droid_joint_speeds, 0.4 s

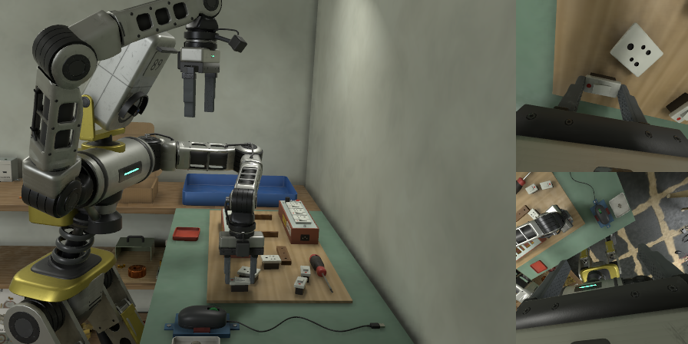R joints 162 20 -119 77 -27 110 -130, 323 -110 1291, 0 0 -100, 0 -100 0, 110. L joints 88 29 -100 111 -96 80 13, 378 72 843, 0 0 -100, 94 35 0, 53. Torso joints 363. Base. Camera 660 -1086 1390, -20 95 -22, 97 22 5

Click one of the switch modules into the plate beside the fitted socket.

[0.00, 0.00, 0.00, 0.00, 0.00, 0.00, 0.00, 0.00, 0.27, 0.10, 0.24, 0.11, 0.35, 0.27, -0.02, 0.61, 0.000, 0.000, 0.000, 0.000]
